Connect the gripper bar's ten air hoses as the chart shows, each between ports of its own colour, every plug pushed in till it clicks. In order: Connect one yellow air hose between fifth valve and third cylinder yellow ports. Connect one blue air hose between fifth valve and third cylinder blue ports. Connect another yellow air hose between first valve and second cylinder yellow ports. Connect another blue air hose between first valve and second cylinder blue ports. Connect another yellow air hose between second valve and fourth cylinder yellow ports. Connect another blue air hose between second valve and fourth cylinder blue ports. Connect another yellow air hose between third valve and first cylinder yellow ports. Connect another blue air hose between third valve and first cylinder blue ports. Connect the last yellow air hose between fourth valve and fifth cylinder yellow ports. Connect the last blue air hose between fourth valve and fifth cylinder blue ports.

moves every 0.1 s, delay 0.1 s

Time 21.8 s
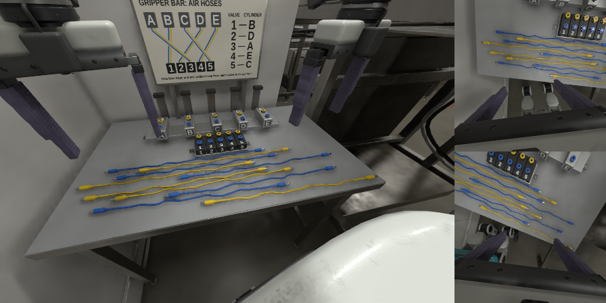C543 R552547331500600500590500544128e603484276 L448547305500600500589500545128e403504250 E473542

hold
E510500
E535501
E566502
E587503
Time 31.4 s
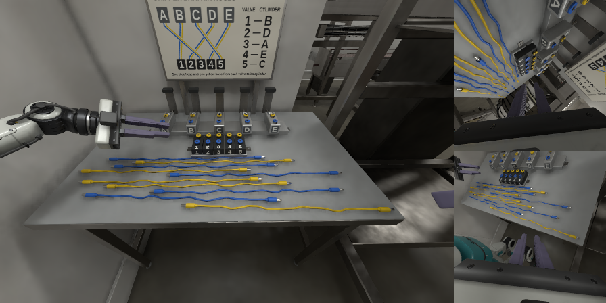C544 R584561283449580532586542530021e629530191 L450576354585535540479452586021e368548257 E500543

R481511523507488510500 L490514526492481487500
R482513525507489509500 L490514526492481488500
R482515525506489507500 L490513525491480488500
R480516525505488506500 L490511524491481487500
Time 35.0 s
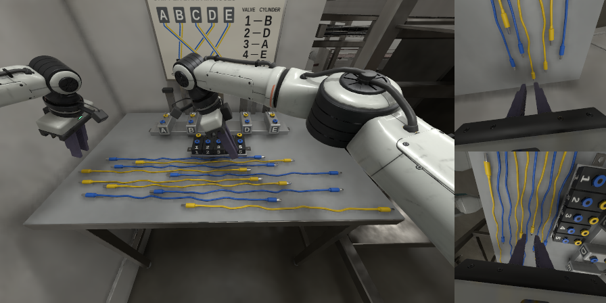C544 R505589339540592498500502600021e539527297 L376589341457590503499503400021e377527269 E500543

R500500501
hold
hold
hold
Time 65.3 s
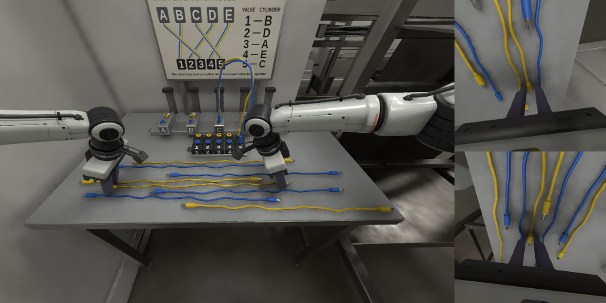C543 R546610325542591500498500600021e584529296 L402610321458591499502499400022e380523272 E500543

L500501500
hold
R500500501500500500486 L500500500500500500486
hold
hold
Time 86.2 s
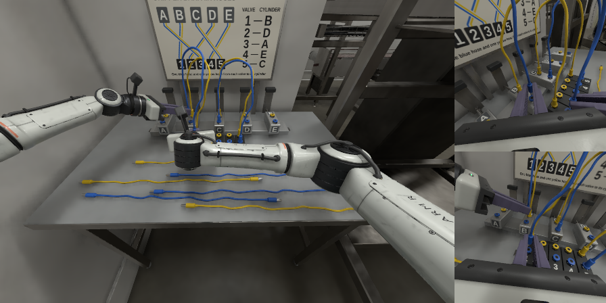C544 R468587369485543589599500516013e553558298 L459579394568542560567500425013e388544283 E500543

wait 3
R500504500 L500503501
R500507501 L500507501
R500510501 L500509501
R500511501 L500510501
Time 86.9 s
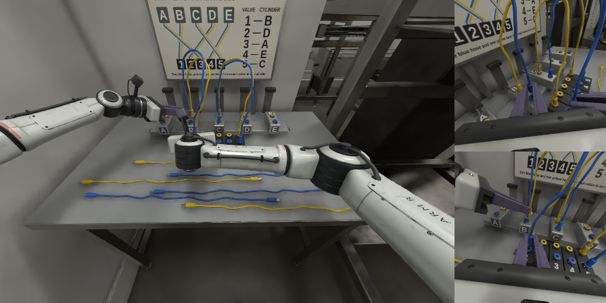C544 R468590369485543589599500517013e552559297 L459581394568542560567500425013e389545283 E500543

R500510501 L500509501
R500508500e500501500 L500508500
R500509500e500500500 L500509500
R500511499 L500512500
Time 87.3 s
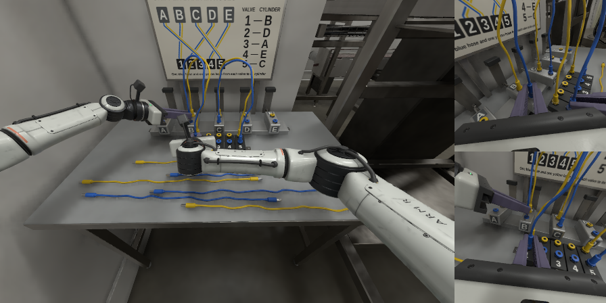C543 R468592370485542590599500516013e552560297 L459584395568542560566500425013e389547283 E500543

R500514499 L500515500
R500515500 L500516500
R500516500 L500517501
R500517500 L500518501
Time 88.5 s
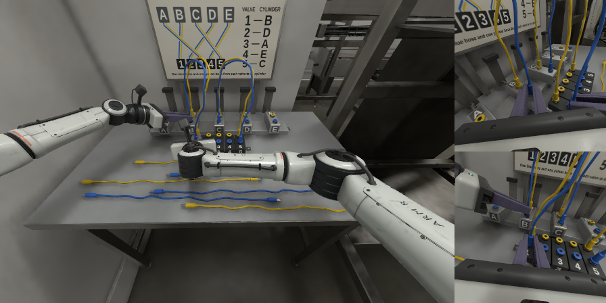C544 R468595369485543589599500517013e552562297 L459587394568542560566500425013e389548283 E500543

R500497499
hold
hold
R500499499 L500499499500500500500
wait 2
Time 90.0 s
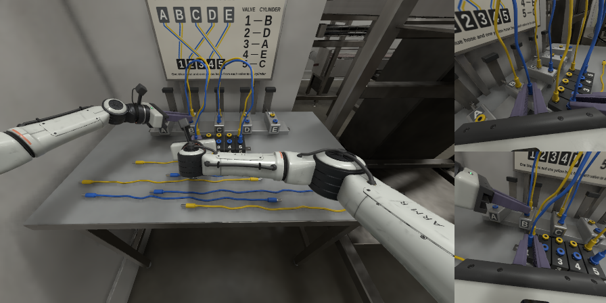C544 R468595369485543589599500516012e552562297 L459587394568543560566500425012e390548283 E500543

hold
hold
hold
L500501500
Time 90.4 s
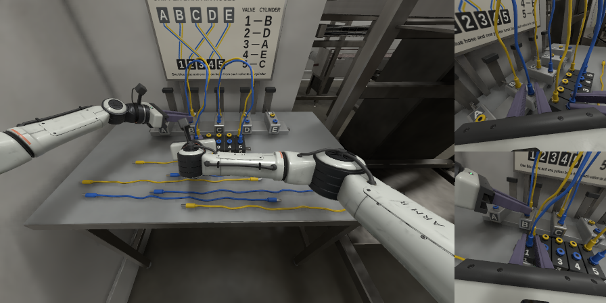C544 R468595369485543589599500517021e552562297 L459587394568543560566500425021e389548283 E500543

hold
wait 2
R501498495 L496498497
R502495489 L491495493
R504492482500499499500 L486492487
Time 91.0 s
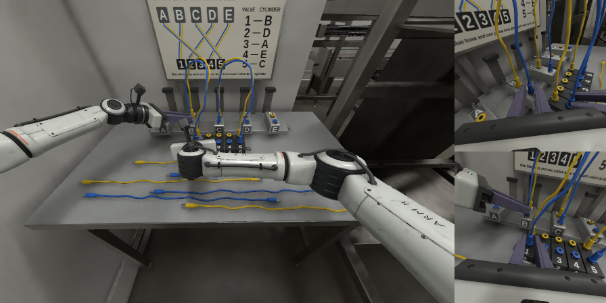C544 R469594367485543589599500517021e553562297 L457586393568543560566500425021e388547282 E500543

R508491476498497499500 L482492482499501502500
R514492475494495498500 L480493479497503505500
R520493479490493496500e529487503 L480494476495506508500
R525495485485490494500e535479503 L484496476492508511500
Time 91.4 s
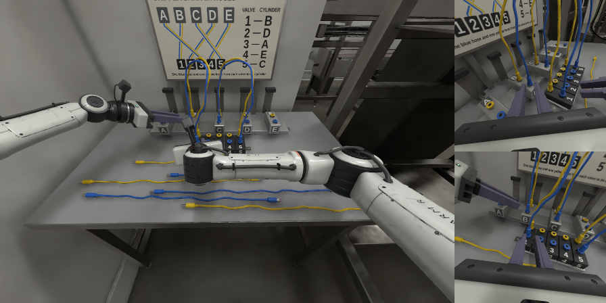C543 R475591357480551584597499524022e563559298 L448583384567550555563502422021e380542275 E500543

R529497489482487492500 L487499478490509514500
R531498492480485492500 L488501479489509515500
R531499492480485492500 L488501478489509516500e508477507
R532499492481485491500 L488502479489509517500
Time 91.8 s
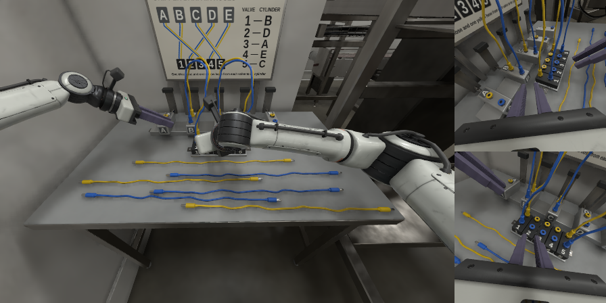C544 R488590352472574561589497545022e580550297 L442583374559571537552502414021e382533276 E500543

R534499491483484491500 L489503480490509517500
R537501490485483490500 L489505482491509518500
R538503489486482488500 L489506483492508518500
R539503488488481487500 L489508483492508519500
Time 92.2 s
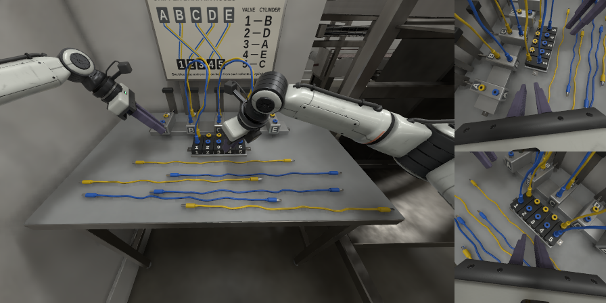C544 R504590348473590534574497567022e589544294 L437584366542589520539502408021e387526280 E500543

R540504487489481487500 L488509484492508519500
R541505488489481487500 L489509484493508519500e517486510
R540505490489481487500 L489509485493508519500e517486508
R537506494490481485500 L489509486494508519500
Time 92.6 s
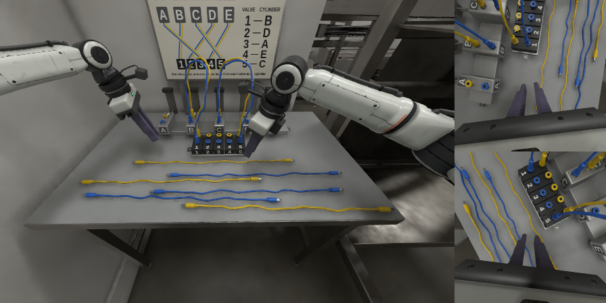C544 R520592343483597514554497584022e592542293 L433588359519598507529502404021e392522283 E500543

R535506500492482483500 L489510488495508519500
R532507507494483482500 L489511490496508518500
R530508512495484481500 L490511491497508518500
R529509515496484480500 L490512493497508518500
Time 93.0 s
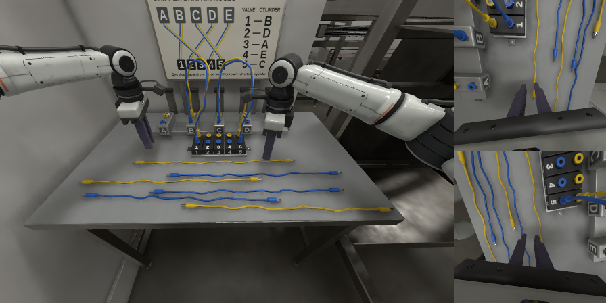C543 R535595344506600500528498596022e588539294 L428593354491600500516502401021e399519287 E500543

R528509516497485480500 L489512494497508518500
R524507515497486482500e478493506 L490511494498507516500e515496506
R520505513498488484500 L492509495499506513500
R515504509499492489500 L495506496499504510500
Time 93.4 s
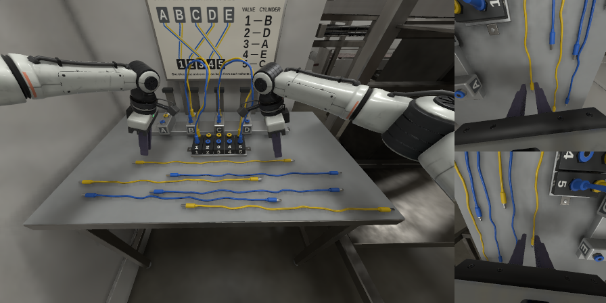C544 R547598350533594498506500600022e578536298 L423597351466594499504501400021e406517290 E500543

R509503506499495493500 L497504497499503506500
R504502503 L499502499
R501500501
hold
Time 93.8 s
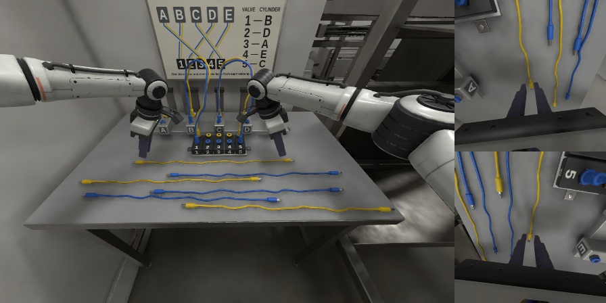C543 R550599352542591499499501600021e574536299 L422599351459591500501500400021e408517291 E500543

hold
hold
R504504500501499500500 L495505499500500501500
R508510500 L491510499
R513515499 L487514499
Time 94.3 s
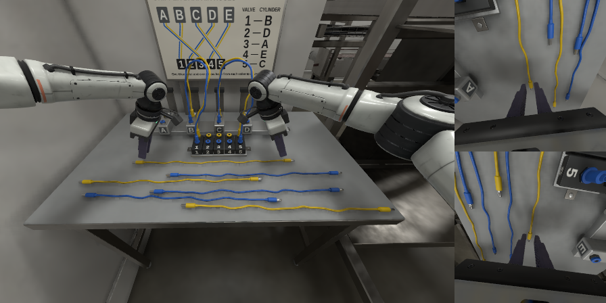C543 R552601353542591501499500600021e576537298 L420601350458591500501500400021e407518291 E500543

R514517499 L485517500500499500500
R512518500 L487517500e491515500
R508516500 L491516500e493515501
R505512500 L494512500
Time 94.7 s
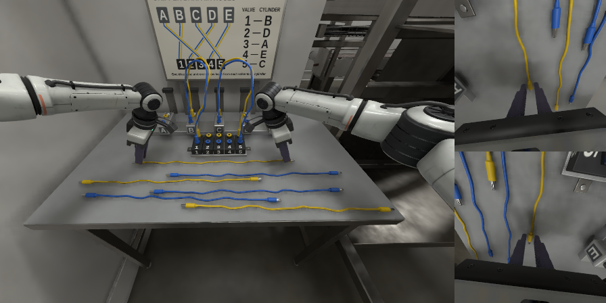C544 R557608352542591501499500600021e580540298 L415608350458591499502500400021e404522291 E500543

R503508500 L497508500
R502504500
hold
L500500500
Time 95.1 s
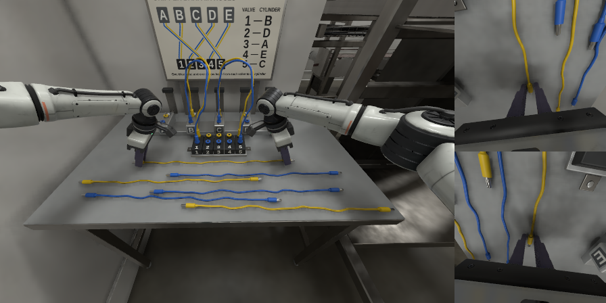C544 R558611352542591501499500600021e581541297 L414611350458591500501500400021e403525291 E500543

R500500500500499500486 L500500500500500501486
hold
hold
hold
hold
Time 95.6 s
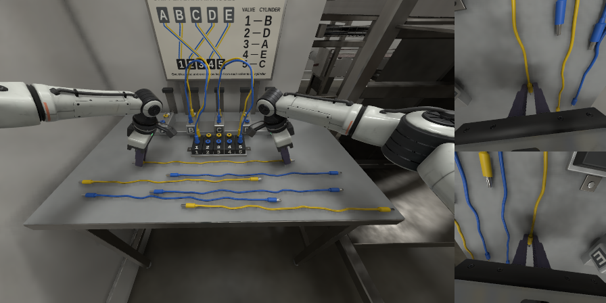C544 R558611352542591501498500600013e581541297 L414611350457590500501500400013e404525291 E500543

hold
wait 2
R499495501500500501500 L500495500500500498500
R499489501500501504500 L501489501500500495500
R500483503500502508500 L503483501501498492500
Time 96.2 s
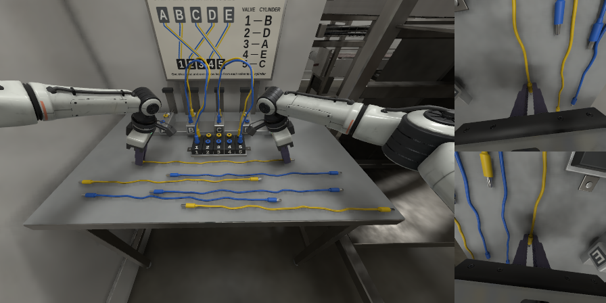C544 R558609353540592501498500600012e582540297 L414608350460592500501500400013e402524290 E500543

R500479505501502511500 L507479500502495489500
R501477506501504515500 L511477498503492486500
R502477508501506517500 L514478496504488483500
R503479510502507519500 L517479495505485481500
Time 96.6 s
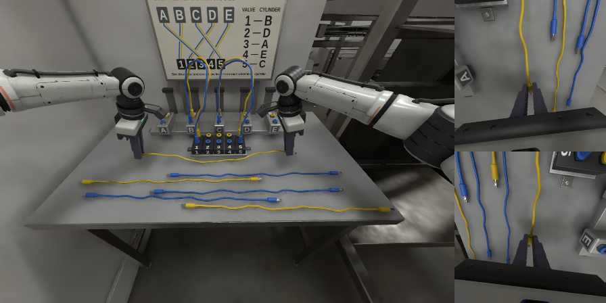C543 R558599355519598501505499600012e589537294 L418599350480598501514504401013e394521285 E500543

R502481510503507519500e521495490 L519481494506484481500e477495480
R503482510503508519500 L519483493506484481500
R503482510502508520500 L520483493506484480500
R502483510502508520500 L520483494507484480500
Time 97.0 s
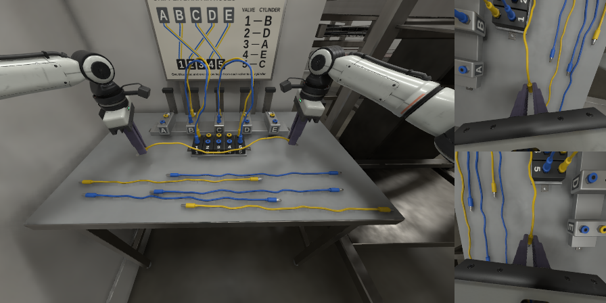C543 R560590360489599504517498599012e597536290 L427591347509599509540505408013e384521276 E500543

R501484511503508519500 L520483496507483482500
R499485513504508518500 L521485499508483483500
R496487515505508518500 L522488503510483484500
R493490517506509518500 L523490507512483485500
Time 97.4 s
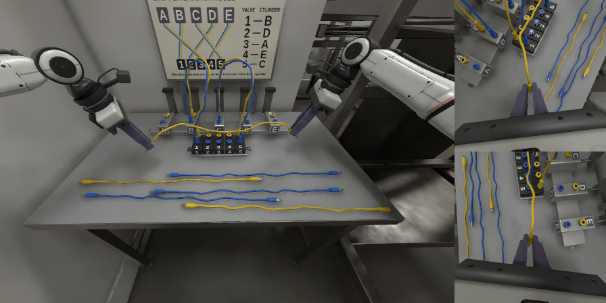C543 R559584365466593511528499596012e602538287 L435585346527593524561503421013e377523268 E500543

R491491519507509518500 L524490510513483486500e489504484
R489492520507509518500 L525491512514483487500e493503489
R487493520507509518500 L526492512515483488500e495503493
R484494520508508518500 L526494510516483488500e498504498
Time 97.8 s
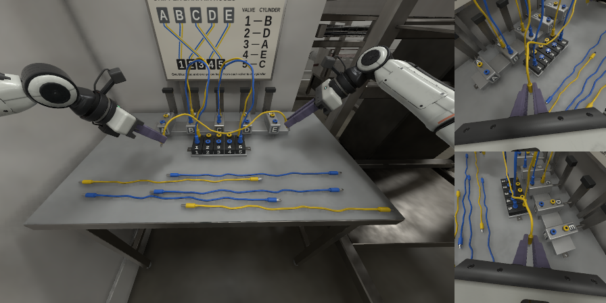C544 R554580374442577528543499590012e607545284 L448580351535576554582503443013e372525261 E500543

R480494520509507517500 L527494508516485489500
R477496521509507516500 L529497506516487491500
R475497522509508515500 L530499506516487492500
R472498525508508514500e494516501 L531502507515485493500
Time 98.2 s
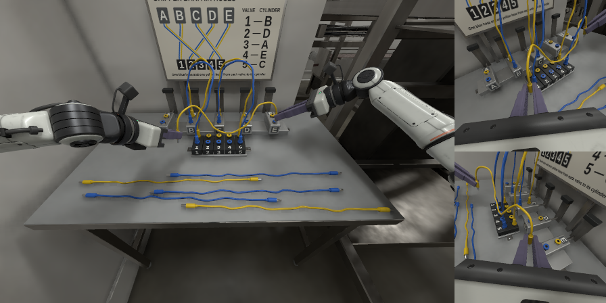C543 R546578383431558542551499586012e607552282 L459579353531559575592502460013e373528264 E500543

R470498530507509512500 L534507509513483495500
R470500532505509508500 L533511513510483496500e549519551
R472501532503509504500 L529513519506485498500
R475501528501507501500 L521513525502490499500
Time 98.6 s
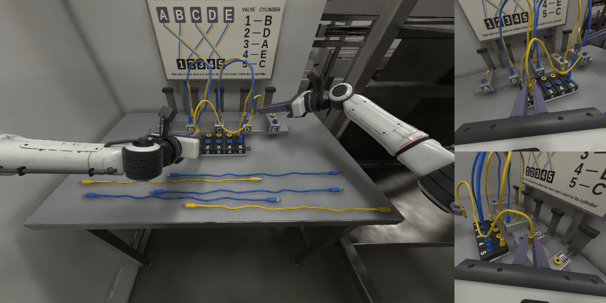C544 R533578396429543556562501578012e601558285 L473583358515543589599500484013e388537283 E500543

R478502523 L513510533500494500500
R482502518500502499500 L506506536e518502510
R486502514 L503503534500500500500e512498506
R489502510 L501501528
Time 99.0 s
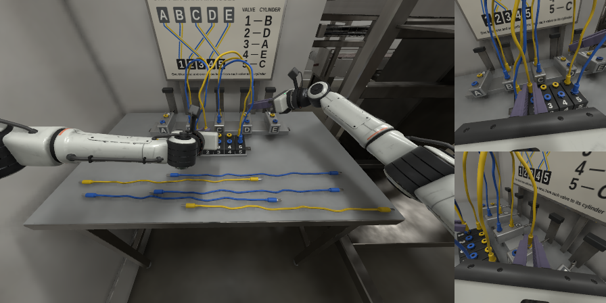C544 R524578405432543559566501575012e589557292 L479587372507542590600500492013e403541292 E500543

R492501506 L500501519
R496500503 L499500510
L500499504
hold
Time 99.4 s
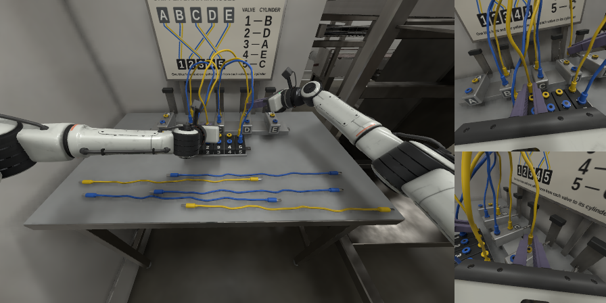C544 R521579408432543560566500575012e584556294 L479587380507542590600500492013e406541294 E500543

R499500500
hold
hold
hold
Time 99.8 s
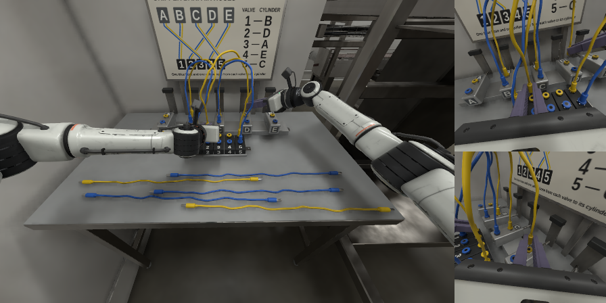C544 R521579408432543560566500575012e584556294 L479587380507542590600500492013e406541294 E500543

hold
hold
hold
hold
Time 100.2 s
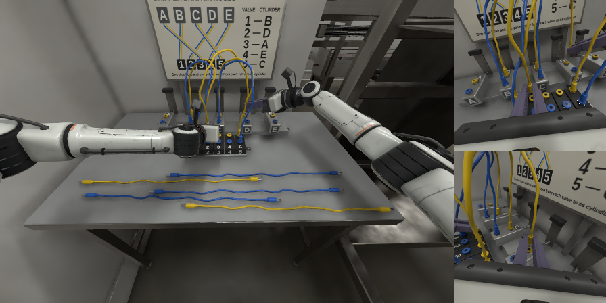C544 R521579408432543560566500575012e584556294 L479587380507542590600500492013e406541294 E500543

hold
hold
hold
hold
hold
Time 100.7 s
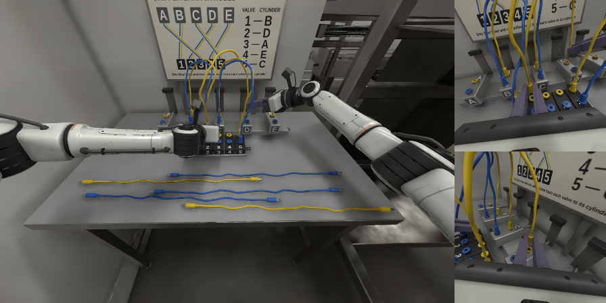C544 R521579408432543560566500575012e584556294 L479587380507542590600500492013e406541294 E500543

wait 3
R500503501 L500503500
R500507502 L500507501
R500509502 L500510501
R501510502 L500510500
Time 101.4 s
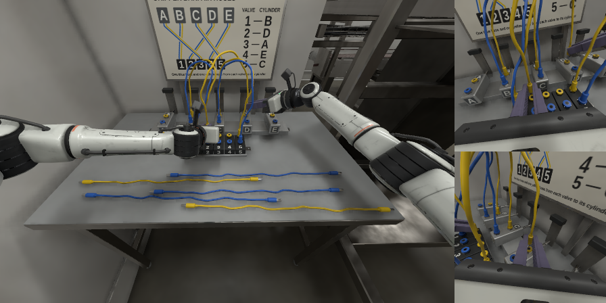C544 R521581408432543560566501575012e582557295 L479589380507542590600500492013e406543294 E500543

R501509501 L500509500
R500508500 L500508500
R500509500 L500509500
R500511500 L500511500
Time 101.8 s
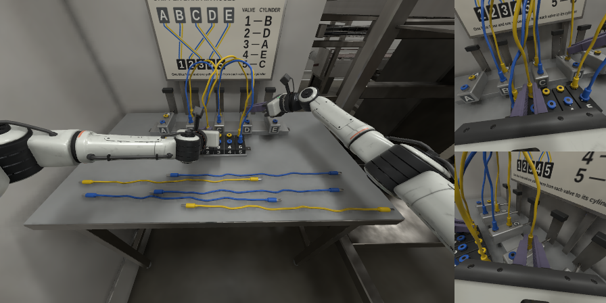C543 R521584409432543560566500575012e581558295 L479593380507542591600500492013e406545294 E500543

R500515500 L500515500e503504501
R500516501 L500515500
R500517501 L500516500
R500518501 L500518501
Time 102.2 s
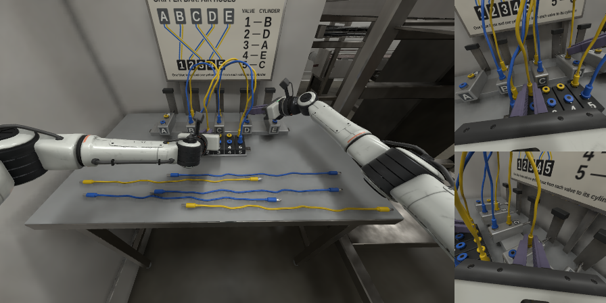C543 R521586409432541561566500575012e581560295 L479595381507540592600500492013e407546295 E500543

hold
hold
R500510501 L500510500
R500506501 L500506500
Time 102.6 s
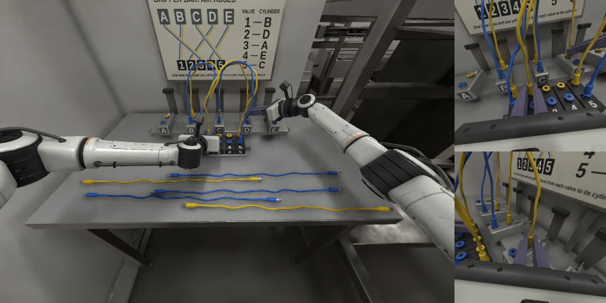C543 R521588409432541561566500575012e580561295 L479596381507539592600500492013e407547295 E500543

R500502501 L500502500
R500498501 L500498500
R500497501 L500497500
hold
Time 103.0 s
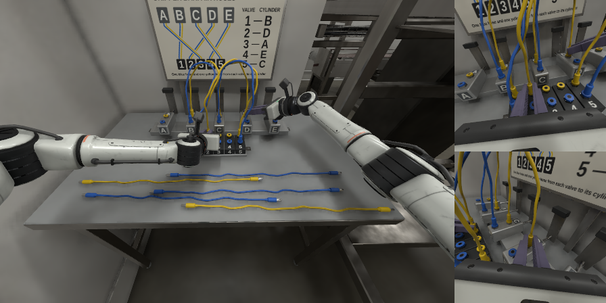C544 R521587408432543559566501575012e581559294 L479595380507542590600500492013e407546294 E500543

hold
R500497500501500500515 L500497499500500500514
R500497500501500500509 L500497499501500500509
hold
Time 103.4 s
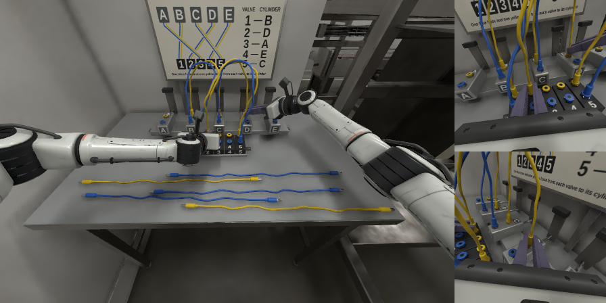C544 R521587408432543559566500575016e581559294 L479595380508542591600500492025e406546294 E500543

hold
hold
hold
hold
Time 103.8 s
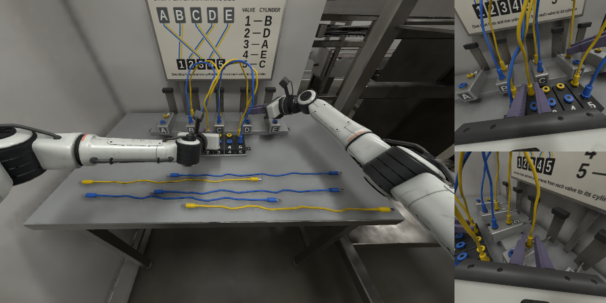C544 R521586409432543560566500575021e581559294 L479595380507542591600500492022e406546294 E500543

hold
R502500498 L499500495
R505499495 L499499488
R509497491 L498497478e493496497
R513496488 L498496469499500500500e491494496
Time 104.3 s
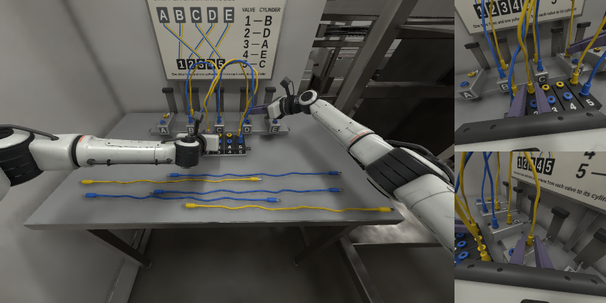C544 R522586408432543560566500575021e583560294 L479594377508542591600500492022e405546293 E500543

R517495484e529499488 L497494463498500500500e489494495
R519494480498498498500e529494487 L496494461496501501500
R521495476496496495500 L497495465492504502500
R522497473494494491500 L497497471487507503500
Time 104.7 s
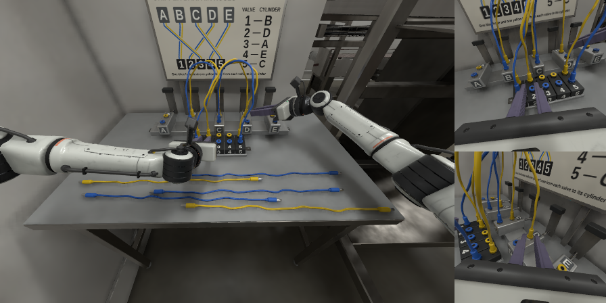C544 R530584399432546558565500576021e597558287 L477592360509546588599501490022e398541290 E500543

R524499469491492488500 L498498477483510505500
R525499466489491485500 L499498480480513506500
R526500466489491483500 L499498482479514506500
R526501466489491483500 L497498484479514506500
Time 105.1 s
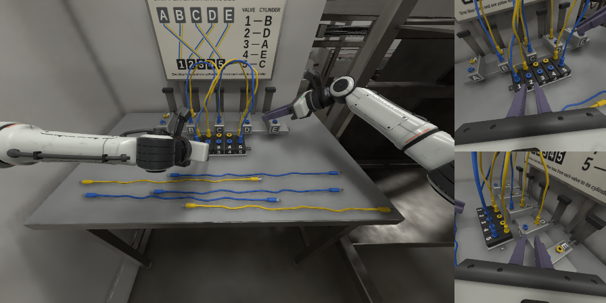C544 R541583385438565543556498583021e604550285 L476591350518568571596504473022e392531285 E500543

R526503467489491483500 L496499485480514507500
R525504468489491483500 L495500486481515508500
R525505469490491482500e501481501 L493502487483517510500e505487501
R525507471492491482500 L491503487485518511500
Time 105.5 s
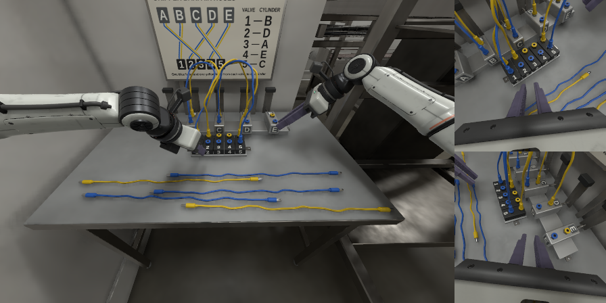C543 R552584371453585524544499590021e606542284 L474590344521587543587503451022e392525284 E500543

R525508472493491482500 L489504488486519511500
R524509472492492481500 L489504489486520511500
R524509473493492481500 L489505489486519512500
R523509474494492482500 L490505490488519513500
